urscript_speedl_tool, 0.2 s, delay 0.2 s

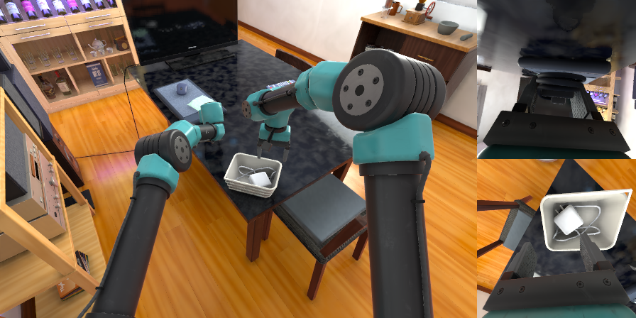R 115 579 593, -1 99 -15, -98 1 18, 75. L -138 675 943, -18 63 75, -97 0 -23, 55. Camera 753, 0 71 70, 100 0 0

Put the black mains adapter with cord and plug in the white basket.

speedl(in_tool([-0.027, -0.109, -0.079, -0.25, 0.03, 1.24]), a=5) # right
rq_move(52) # right
speedl(in_tool([0.000, 0.000, 0.000, 0.00, 0.00, 0.00]), a=5) # left
rq_move(115) # left
